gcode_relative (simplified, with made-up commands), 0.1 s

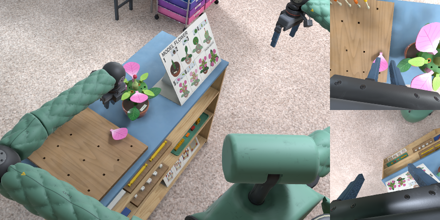R 494 -651 428, 0 0 -100, 0 100 0, 110. L 758 38 215, 20 4 -98, 16 -99 0, 24. Camera -77 450 1293, 48 -42 -77, -60 -80 5

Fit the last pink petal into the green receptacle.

T1 G91 G1 X-0.5 Y0.5 Z0.5
T2 G91 G1 X-0.7 Y2.8 Z-26.7 A-0.1 B0.0 C1.9 S23.7
